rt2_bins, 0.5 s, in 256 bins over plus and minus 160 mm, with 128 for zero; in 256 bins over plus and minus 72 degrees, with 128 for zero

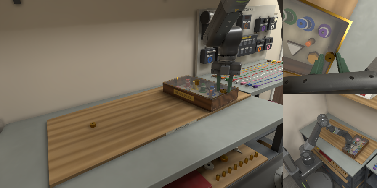R 495 -261 92, 0 0 -100, -84 -54 0, 31. Base. Camera 27 353 381, 85 -37 -38, -44 -90 -9

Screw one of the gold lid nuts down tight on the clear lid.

0 129 127 129 127 127 228 182 128 128 128
